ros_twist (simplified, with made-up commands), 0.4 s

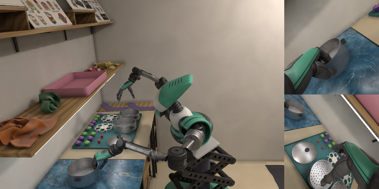R 418 -326 304, 1 0 -100, 100 0 1, 96, tips 15 -12 123, 21 106 124, 4 106 125, -13 107 122, -28 104 102. L 713 114 57, 30 -10 -95, -90 30 -31, 6, tips 15 -36 125, 21 -58 126, 4 -56 126, -12 -55 122, -28 -59 110. Base. Camera 750 1364 885, -25 -92 -31, -96 29 -8

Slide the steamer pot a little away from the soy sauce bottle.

right_twist: {linear: {x: 0.000, y: 0.000, z: 0.000}, angular: {x: 0.00, y: 0.00, z: 0.00}}
right_gripper: {position: 0.096}
right_thumb: {thumb_x: 0.000, thumb_y: 0.000, thumb_z: 0.000}
right_index: {index_x: 0.000, index_y: 0.000, index_z: 0.000}
right_middle: {middle_x: 0.000, middle_y: 0.000, middle_z: 0.000}
right_ring: {ring_x: 0.000, ring_y: 0.000, ring_z: 0.000}
right_little: {little_x: 0.000, little_y: 0.000, little_z: 0.000}
left_twist: {linear: {x: 0.000, y: 0.000, z: 0.000}, angular: {x: 0.00, y: 0.00, z: 0.00}}
left_gripper: {position: 0.001}
left_thumb: {thumb_x: 0.000, thumb_y: -0.007, thumb_z: -0.002}
left_index: {index_x: 0.000, index_y: 0.008, index_z: -0.001}
left_middle: {middle_x: 0.000, middle_y: 0.009, middle_z: 0.000}
left_ring: {ring_x: -0.001, ring_y: 0.004, ring_z: -0.001}
left_little: {little_x: 0.000, little_y: 0.000, little_z: 0.000}
cmd_vel: {linear: {x: 0.000, y: 0.000}, angular: {z: 0.000}}
